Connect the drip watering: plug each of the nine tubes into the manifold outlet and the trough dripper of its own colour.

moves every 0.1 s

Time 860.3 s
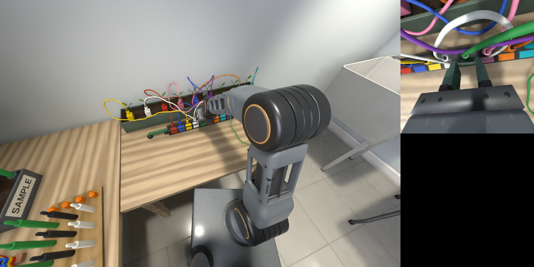C553 R506636378483587546594501533032e534543291 E501553

R510472478497495494500
R512470475495492490500
R512468474494490487500
R513468474493489486500
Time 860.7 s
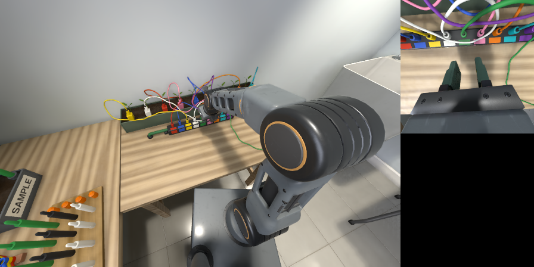C553 R510623368491592538589491544032e538539278 E501553

R516470474493488485500
R521474474493488485500
R528479476493489485500
R533484479493489485500
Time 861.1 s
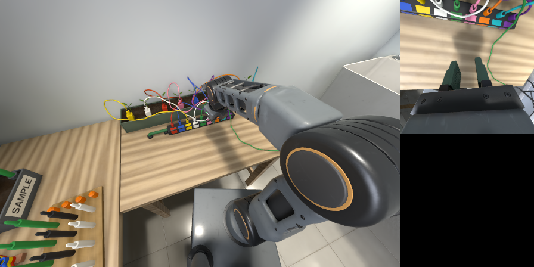C553 R520613357505596529578478559032e541538267 E501553

R538490482493488485500
R539494485493489485500
R540497487492489485500
R541498488492489485500
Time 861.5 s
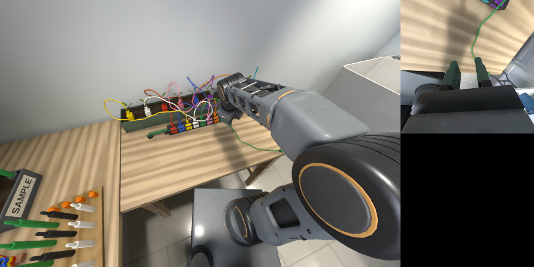C553 R536611351521596521561471574032e543538262 E501553

R542500489493488485500
R542501490493488485500
R541502491493489485500
R541503491493489485500
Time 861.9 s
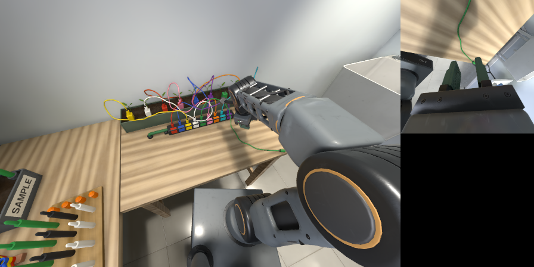C553 R553611347537592516542468585032e543538259 E501553

R541504492493489485500
R540506493493488485500
R540508494493488485500
R539509494493488485500
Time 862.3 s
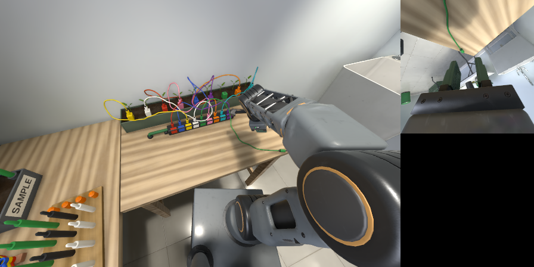C553 R570614343552584515520471593032e543538258 E501553

R538512494493489485500
R537515494494489485500
R536518496494488485500
R534520497493488485500
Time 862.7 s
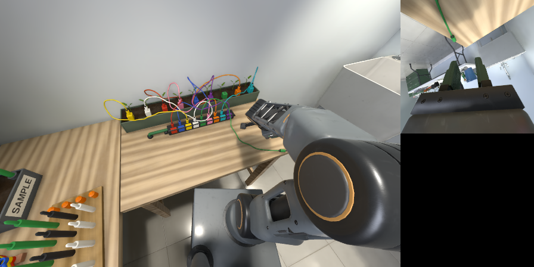C553 R585620341566573517499478597032e543538261 E501553

R531524498493489485500
R528528499493489485500
R522531500493488485500
R516530502493488486500
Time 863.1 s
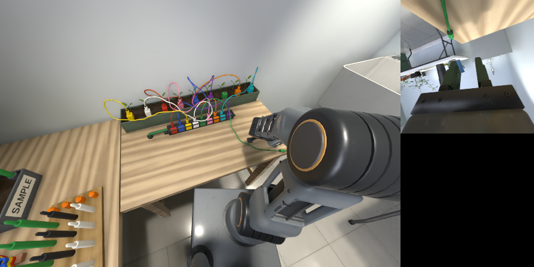C553 R595631340577560522480490597032e545538272 E501553

R511527503494489487500
R506522503495490488500
R503515502496493491500
hold
